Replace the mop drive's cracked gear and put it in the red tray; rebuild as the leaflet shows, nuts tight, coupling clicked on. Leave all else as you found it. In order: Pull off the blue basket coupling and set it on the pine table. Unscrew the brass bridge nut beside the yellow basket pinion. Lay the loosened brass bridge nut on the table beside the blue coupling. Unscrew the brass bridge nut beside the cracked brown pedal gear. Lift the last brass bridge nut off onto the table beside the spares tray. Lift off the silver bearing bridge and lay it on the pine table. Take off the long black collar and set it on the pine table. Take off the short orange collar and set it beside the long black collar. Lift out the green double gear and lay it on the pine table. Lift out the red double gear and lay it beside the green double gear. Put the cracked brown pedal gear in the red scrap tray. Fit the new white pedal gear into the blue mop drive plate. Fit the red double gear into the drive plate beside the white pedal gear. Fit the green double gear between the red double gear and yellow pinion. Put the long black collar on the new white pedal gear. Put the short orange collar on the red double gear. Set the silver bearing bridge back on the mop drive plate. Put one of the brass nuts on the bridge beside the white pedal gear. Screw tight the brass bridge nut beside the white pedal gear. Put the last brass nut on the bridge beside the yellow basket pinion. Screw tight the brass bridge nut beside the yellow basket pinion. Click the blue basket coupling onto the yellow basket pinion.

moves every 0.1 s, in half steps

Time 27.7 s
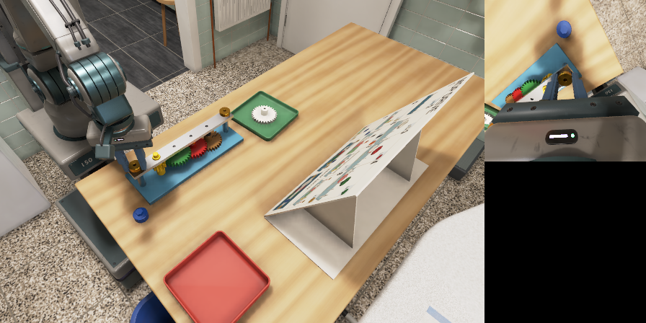C551 R442635348499600501404499473025e390533404

R499498497499450497500
hold
hold
hold
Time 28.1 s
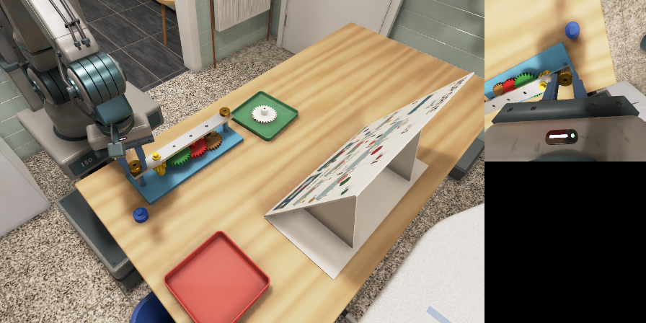C551 R442635348499600501408500461025e390533404

R499498497499500497510
R499498497499500497509
hold
hold
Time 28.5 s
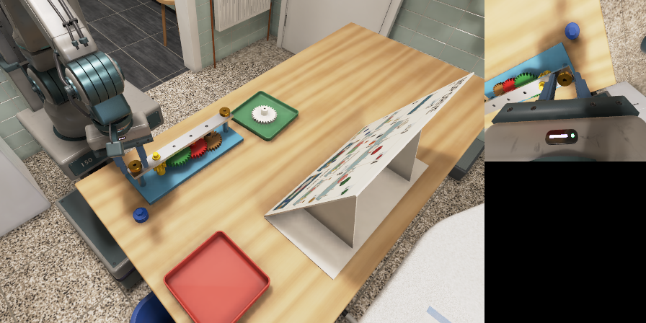C551 R442635348500600500408500460034e389533405

R499500502500526500500
R499500502500572500500
R499500502502606501500
R500500500502618501500
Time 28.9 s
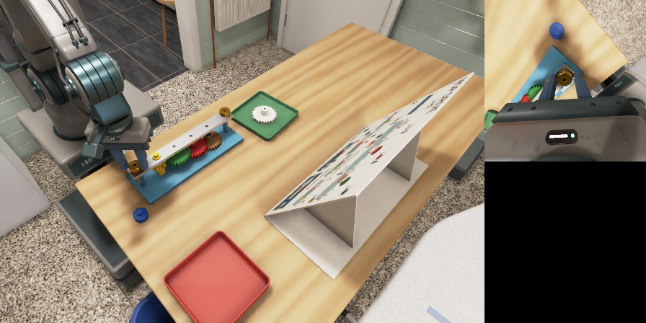C551 R442635348500600500401500512034e389533405

R500500500502620501500
R500500500500620500500
R500500500502620501500
R500500500502620501500
